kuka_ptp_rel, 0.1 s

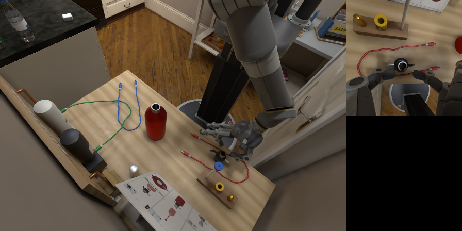R joints -3 69 43 126 89 -71 62, 416 229 85, 34 -18 -92, -3 -98 17, 39, tips 0 -32 158, 30 125 157, 0 30 160, -30 125 157. Torso joints 947. Camera 816 195 792, -46 -29 -84, -63 77 8

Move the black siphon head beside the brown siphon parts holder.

PTP_REL {A1 0.11, A2 0.73, A3 -0.50, A4 -1.00, A5 -0.66, A6 0.40, A7 -0.64}
GRIP(38.9)
